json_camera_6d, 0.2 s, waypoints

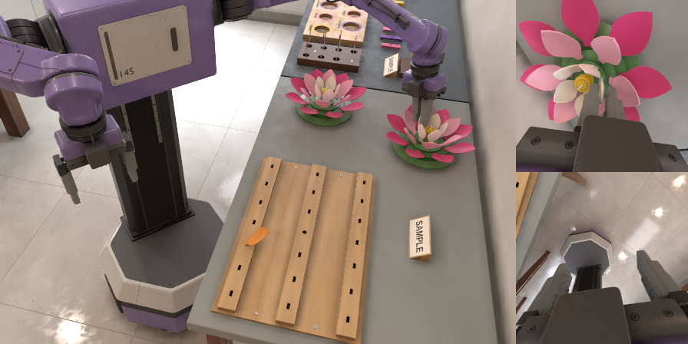R -273 20 839, -1 71 70, -85 36 -37, 94. L 425 -141 1232, 13 82 56, -63 -37 68, 12. Base. Camera 840, 1 -71 -70
{"right": {"position": [-0.273, 0.020, 0.839], "rotation": [0.519, 0.605, -0.604, -0.855, 0.359, -0.375], "gripper": 0.094}, "left": {"position": [0.425, -0.141, 1.232], "rotation": [-0.762, 0.446, -0.470, -0.634, -0.367, 0.680], "gripper": 0.012}, "base": [0.000, 0.000, 0.000]}

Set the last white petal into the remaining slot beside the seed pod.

{"right": {"position": [-0.273, 0.020, 0.839], "rotation": [0.519, 0.605, -0.605, -0.855, 0.359, -0.375], "gripper": 0.094}, "left": {"position": [0.425, -0.143, 1.230], "rotation": [-0.762, 0.447, -0.469, -0.634, -0.366, 0.681], "gripper": 0.020}, "base": [0.000, 0.000, 0.000]}
